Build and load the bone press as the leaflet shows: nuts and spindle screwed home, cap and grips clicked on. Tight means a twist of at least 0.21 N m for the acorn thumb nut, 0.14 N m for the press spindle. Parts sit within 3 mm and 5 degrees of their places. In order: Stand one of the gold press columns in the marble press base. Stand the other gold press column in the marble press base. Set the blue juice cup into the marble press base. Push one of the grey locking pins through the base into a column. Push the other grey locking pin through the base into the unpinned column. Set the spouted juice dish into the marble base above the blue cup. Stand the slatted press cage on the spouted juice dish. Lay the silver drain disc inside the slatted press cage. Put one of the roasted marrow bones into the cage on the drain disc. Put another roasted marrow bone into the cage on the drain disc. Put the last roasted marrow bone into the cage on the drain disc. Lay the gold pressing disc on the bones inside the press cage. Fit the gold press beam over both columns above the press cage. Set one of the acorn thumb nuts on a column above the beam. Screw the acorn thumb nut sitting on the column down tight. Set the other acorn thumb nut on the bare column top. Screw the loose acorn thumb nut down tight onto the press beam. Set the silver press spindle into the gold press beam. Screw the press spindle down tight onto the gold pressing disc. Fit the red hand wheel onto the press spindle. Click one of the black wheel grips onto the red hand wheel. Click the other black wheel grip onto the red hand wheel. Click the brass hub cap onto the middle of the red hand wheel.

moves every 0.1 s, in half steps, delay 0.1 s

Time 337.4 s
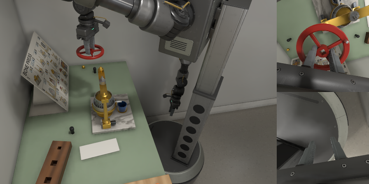C542 R581797522486597481499519598040e593667547 L451625464500600499458499409030e448534410

L486490600501534498500
L485506576502524501500
L488518549502512501500
L493514522
hold
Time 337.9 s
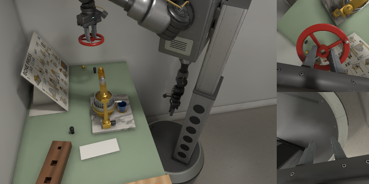C542 R581797522486597481499519598040e593667547 L448625484500600499439500421030e446535427

L500500500
hold
B501500500
L500498500 B510500500
B525500500
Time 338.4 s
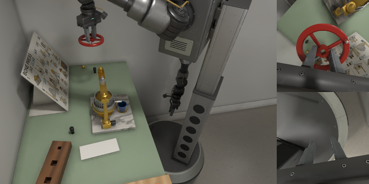C542 R581797522486597481499519598040e592668548 L448626485500600500439500421030e444535428

B537500500
B541500499
B535500499
B520500499
B504500503
